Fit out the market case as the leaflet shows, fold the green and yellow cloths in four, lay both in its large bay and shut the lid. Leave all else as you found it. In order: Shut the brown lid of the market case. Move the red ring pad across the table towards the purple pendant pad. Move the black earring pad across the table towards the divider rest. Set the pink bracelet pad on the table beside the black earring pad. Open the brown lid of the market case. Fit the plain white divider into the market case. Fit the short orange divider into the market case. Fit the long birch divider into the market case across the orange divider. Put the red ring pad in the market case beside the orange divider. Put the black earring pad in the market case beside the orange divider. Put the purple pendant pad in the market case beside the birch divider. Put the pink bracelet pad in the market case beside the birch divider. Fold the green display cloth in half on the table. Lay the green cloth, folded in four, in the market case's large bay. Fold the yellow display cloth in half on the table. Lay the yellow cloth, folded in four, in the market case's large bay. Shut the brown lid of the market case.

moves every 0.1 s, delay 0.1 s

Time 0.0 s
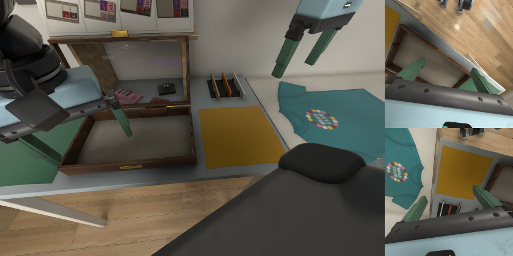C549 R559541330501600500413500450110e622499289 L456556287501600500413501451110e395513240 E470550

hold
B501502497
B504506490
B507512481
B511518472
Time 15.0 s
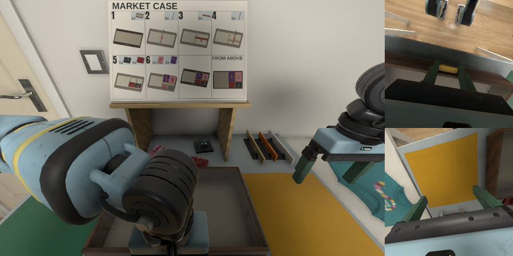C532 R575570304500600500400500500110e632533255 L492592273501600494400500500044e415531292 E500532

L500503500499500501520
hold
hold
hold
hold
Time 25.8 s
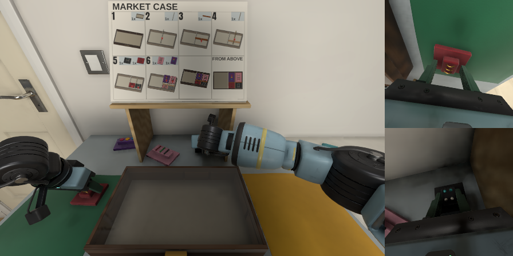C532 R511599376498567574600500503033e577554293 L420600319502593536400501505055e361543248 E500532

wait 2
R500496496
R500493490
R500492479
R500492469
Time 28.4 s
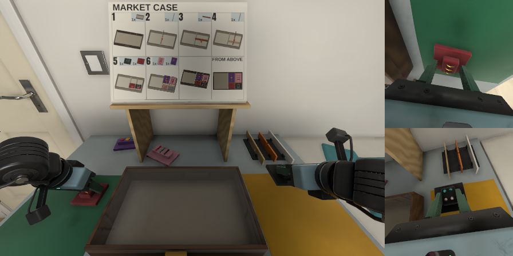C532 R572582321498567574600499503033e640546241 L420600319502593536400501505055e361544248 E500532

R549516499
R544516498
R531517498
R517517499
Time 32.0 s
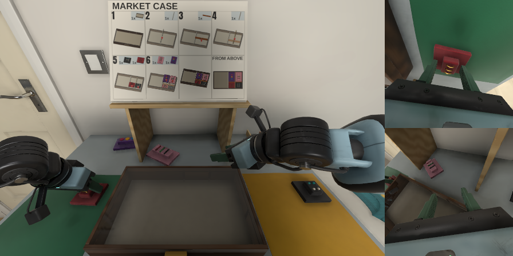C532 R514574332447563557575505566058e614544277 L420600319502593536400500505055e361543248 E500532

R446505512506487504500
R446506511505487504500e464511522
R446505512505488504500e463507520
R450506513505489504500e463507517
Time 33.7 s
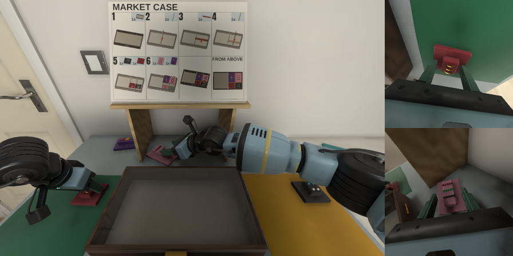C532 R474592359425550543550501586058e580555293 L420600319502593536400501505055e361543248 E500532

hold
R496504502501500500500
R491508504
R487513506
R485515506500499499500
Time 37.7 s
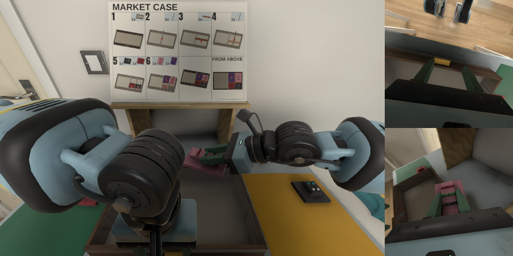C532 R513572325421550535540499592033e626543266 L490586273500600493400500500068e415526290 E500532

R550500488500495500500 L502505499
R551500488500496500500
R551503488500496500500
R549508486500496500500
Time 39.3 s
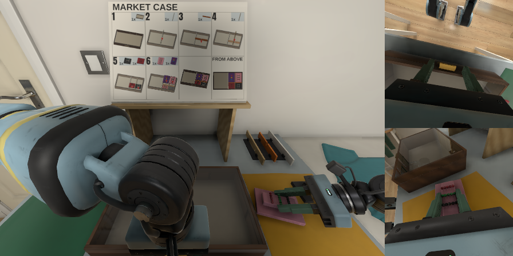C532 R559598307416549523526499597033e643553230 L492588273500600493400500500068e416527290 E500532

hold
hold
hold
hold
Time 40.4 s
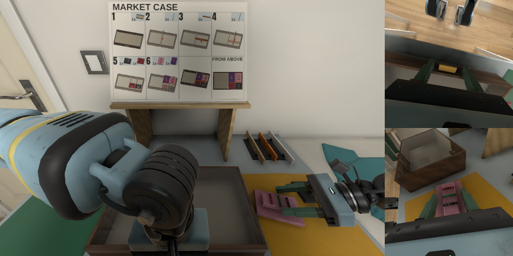C532 R561593307416550522525499597055e644552228 L492592273500600493400500500068e416529291 E500532

R515472505506493493500 L500508501
R517478513510487487500
R516486520512483484500e494496527
R514494522514481482500 L500500501
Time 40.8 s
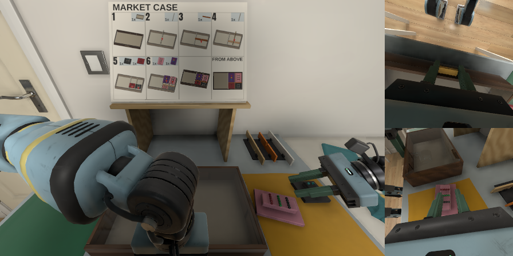C532 R568583312422561516506483598030e643549233 L492594273500600493400500500043e416530292 E500532

R514496523515481481500
R515497523514481481500
R515497524513481482500
R515498524513480482500
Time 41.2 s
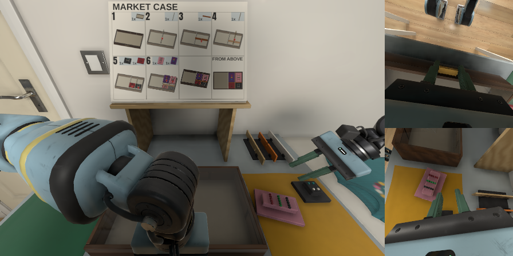C532 R575581322438578510470466589030e638548246 L492594273500600493400500500043e416530291 E500532

R516500524512478482500
R516501524510477483500
R516502524508477483500e482489529
R516503524507476483500e480489529
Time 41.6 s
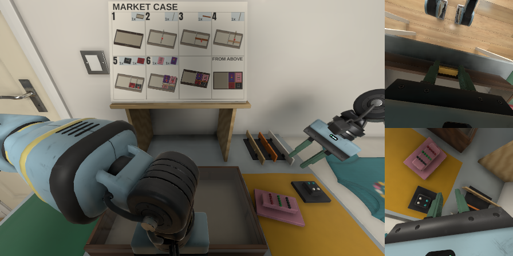C532 R582581333458591505433466566030e631545259 L492594273500600493400500500043e416530291 E500532

R516504524505475483500
R516505523504475484500
R517505523504475484500
R517506524503475484500
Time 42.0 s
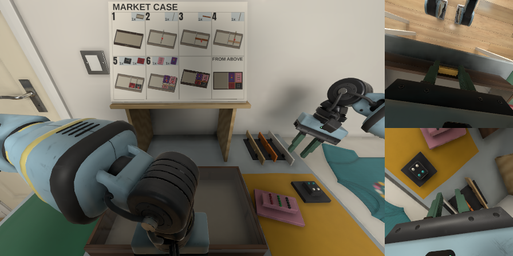C532 R589583343480598499407482533030e621542271 L492594273500600493400500500043e416530291 E500532

R516506523503476485500
R514508520503479487500
R509510513502487492500
R503512505501495496500
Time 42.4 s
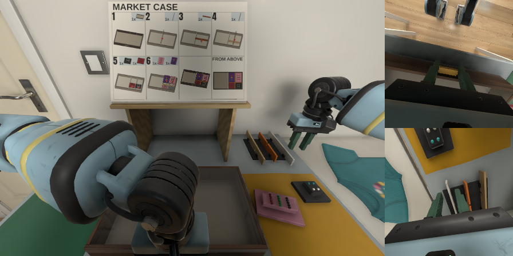C532 R595586351498600499400498503030e614541277 L492594273500600493400500500043e416530291 E500532

R500508501
hold
R500501500
hold
hold
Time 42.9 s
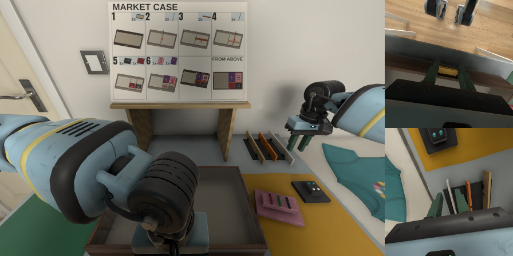C532 R595588352500600499400500502030e614542277 L492594273500600493400500500043e416531292 E500532

hold
L500494501
L500486502
L500475504502500499500
L500466506503499499500e497477493
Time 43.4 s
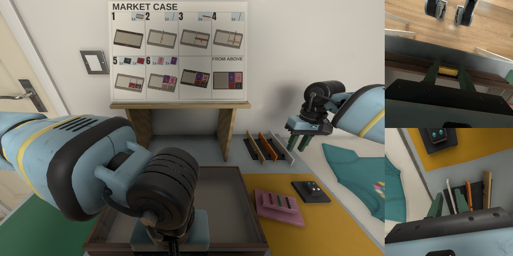C532 R595588352500600499400500502030e614542277 L492590274500600493400500500044e415528291 E500532

L500461509503499500500
L500460512503499500500
L500462515503499500500
L500463518504499500500
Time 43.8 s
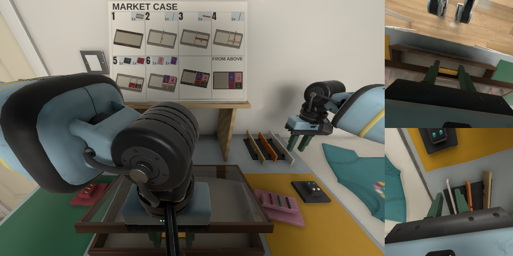C532 R595588352500600499400500502030e614542277 L492573278500600496400500501044e414519288 E500532

L499465521e499483493
L499467524503499500500e501483493
L500468527504499500500
L500470529505499500500
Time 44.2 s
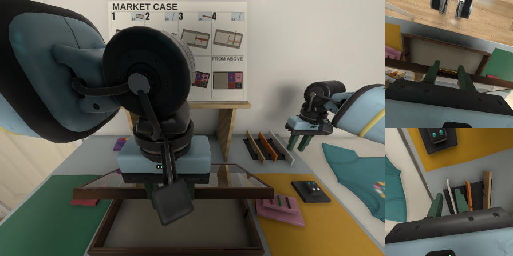C532 R595588352500600500400500502030e614542277 L492558288500600499400500501044e415512285 E500532

L500474532504499500500
L500476534504499500500
L499479535504499500500
L499482537504500501500
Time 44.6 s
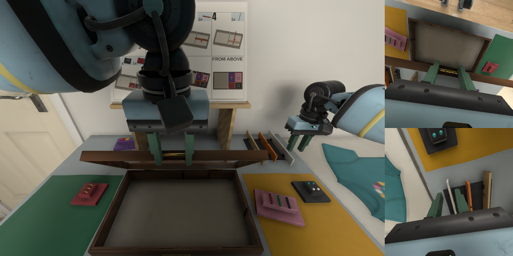C532 R595588352500600500400500502030e614542277 L492547302501600504400501500043e418510285 E500532

L499485539504500501500e513494500
L500488540504499500500e514495500
L499492540504499500500e516497502
L499495541
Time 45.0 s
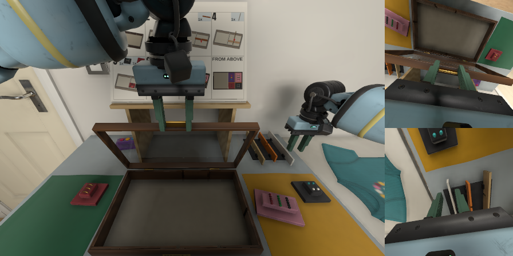C532 R595588352500600499400500502030e614541277 L492540319501600508400501500044e424508285 E500532

L500498541503500500500
L500501538504500500500
L500503531
L500505525504499500500
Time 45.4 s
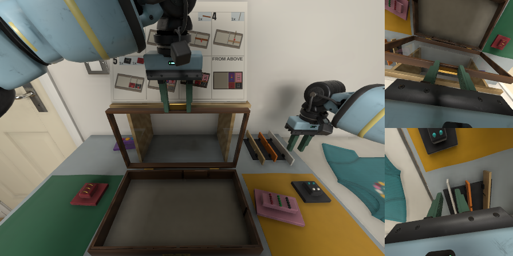C532 R595588352500600500400500502030e614542277 L491538336500599510400500500044e433510287 E500532

L500505519
L500505513
L500505508
hold
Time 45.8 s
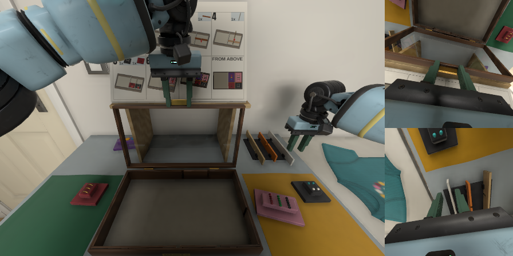C532 R595588352500600500400500502030e614542277 L491539342500599512400500500044e437510287 E500532

hold
hold
L500504501501500500520
hold
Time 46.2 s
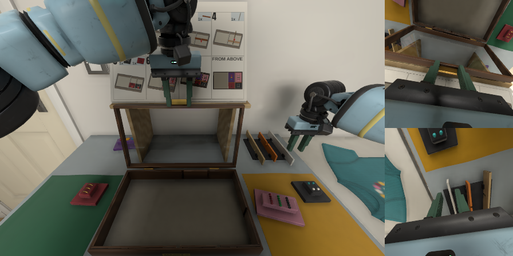C532 R595588352500600500400500502030e614542277 L491539343500599513400500500053e436510287 E500532

hold
hold
hold
hold
L502497499
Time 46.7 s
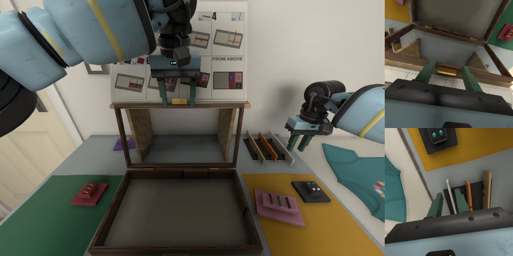C532 R595588352500600500400500502030e614542277 L491539343500599514400500500064e436510287 E500532

L501491498500500500496
L496485492500500500500
L489484484499500500500
L481492472499501500500
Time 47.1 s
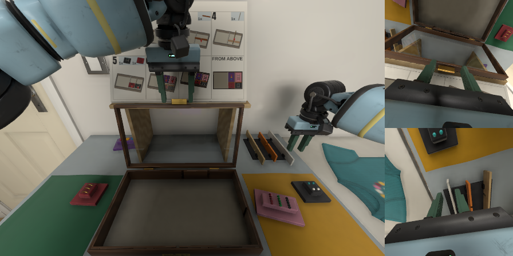C532 R595588352500600499400500502030e614542277 L489534340500599513400500500060e433508286 E500532

L474501463498501500500
L470506459e451499491
L471507458498500500500
R500500500 L471506457497501500500
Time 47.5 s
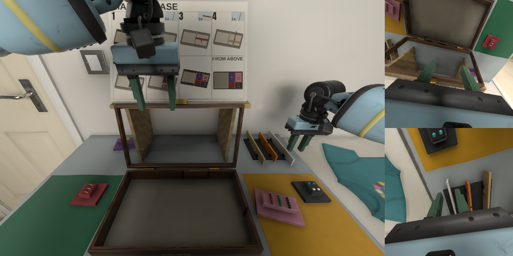C532 R595588352500600499400500502030e614542277 L477535322500599512400500501060e412508282 E500532

L471506458
L469510460497501501500
L467515463497501501500
L465522471497501500500e461515482
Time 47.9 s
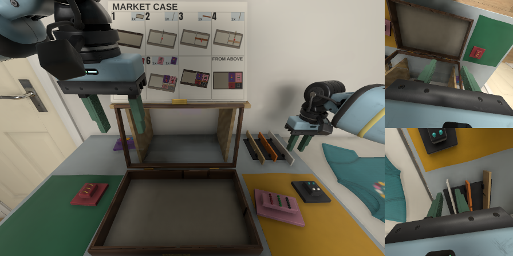C532 R595588352500600499400500502030e614542277 L463540305500600509400500502060e395511275 E500532

L464529479497501500500e462519481
L465534487497501500500e465523482
L466537494497501500500e469526483
L467538499e473526483
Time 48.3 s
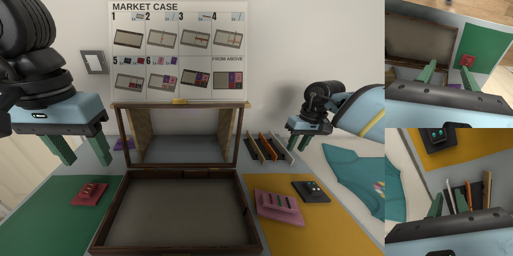C532 R595588352500600500400500502030e614542277 L448554299500600505400500504060e379521267 E500532

L467539500498500500500e475525481
L467539500498500500500e476525479
L467539499498501500500e479523478
L467539499498501500500
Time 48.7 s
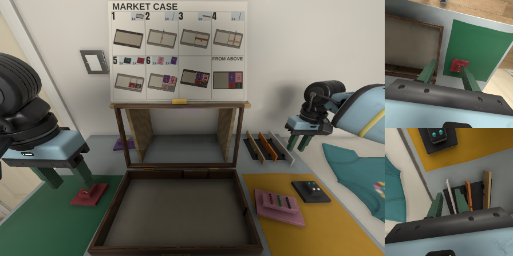C532 R595588352500600499400500502030e614541277 L433571299500600502400500505060e368532258 E500532

L468537500498501500500
L473534500
L479529500499500501500
L488521500
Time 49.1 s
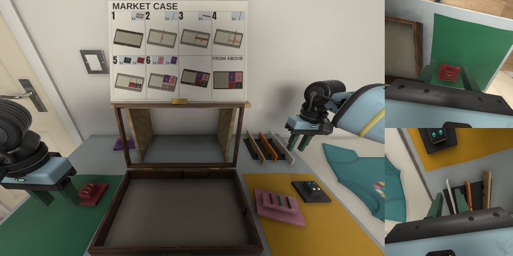C532 R595588352500600500400500502030e614541277 L421586299500600500400500505060e362540249 E500532

L496514501
L500507500
L500502500500500500500
hold
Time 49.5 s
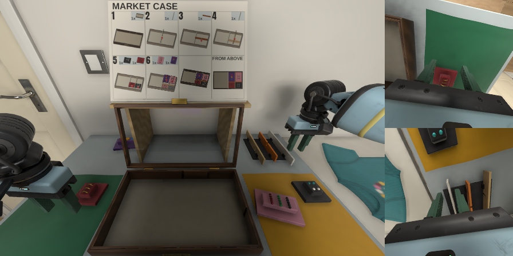C532 R595588352500600500400500502030e614541277 L420590299500600500400500506060e361542248 E500532

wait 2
B504499500
B517499500
B532499500
B541498500
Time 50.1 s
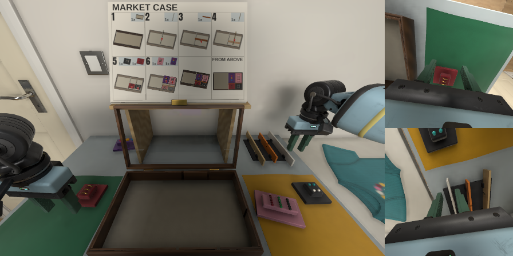C532 R595587352500600500400500502030e614542281 L420590299500600501400500506060e361542252 E500532

B539498500
B528499500
hold
hold
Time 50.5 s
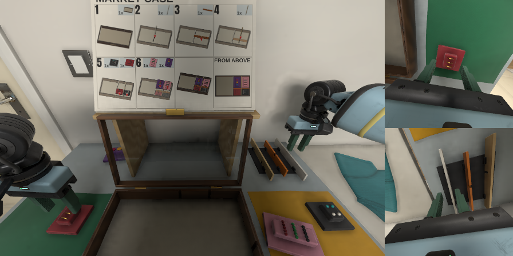C532 R595588351500600499400500502030e613541276 L420590298500600499400500505060e361541247 E500532

hold
hold
hold
hold
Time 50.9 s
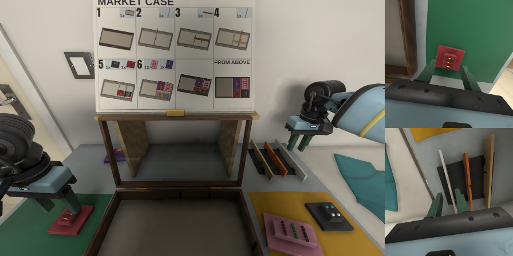C532 R595588352500600499400500502030e614541277 L420590299500600500400500506060e361542248 E500532

hold
hold
hold
R500505501
